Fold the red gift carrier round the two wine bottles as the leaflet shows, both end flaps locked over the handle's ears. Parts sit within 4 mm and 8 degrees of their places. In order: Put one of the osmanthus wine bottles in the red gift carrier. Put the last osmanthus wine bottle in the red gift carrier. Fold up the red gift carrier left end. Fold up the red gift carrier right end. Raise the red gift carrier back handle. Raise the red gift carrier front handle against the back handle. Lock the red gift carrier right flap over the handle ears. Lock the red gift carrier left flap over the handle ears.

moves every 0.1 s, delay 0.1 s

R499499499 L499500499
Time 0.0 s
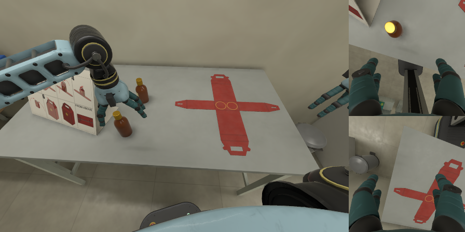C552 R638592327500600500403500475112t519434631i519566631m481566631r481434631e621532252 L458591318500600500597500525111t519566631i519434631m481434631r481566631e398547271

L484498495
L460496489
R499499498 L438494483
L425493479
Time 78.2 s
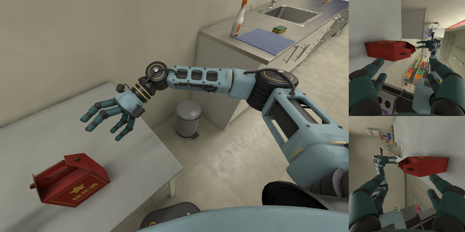C552 R450587301429538441529593524090t518447631i519553631m481553631r481447631e563563315 L387587250571537559529407523090t518553631i519447631m481447632r481553631e403568164

hold
hold
hold
hold
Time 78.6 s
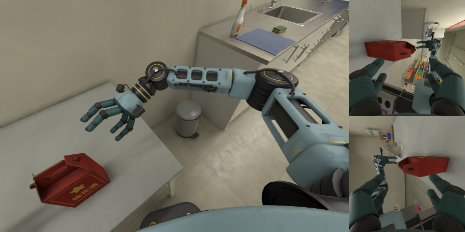C552 R450587301429538441529593524090t518447631i519553631m481553631r481447631e563563315 L387587250571537559529407523090t518553631i519447631m481447632r481553631e403568164

done
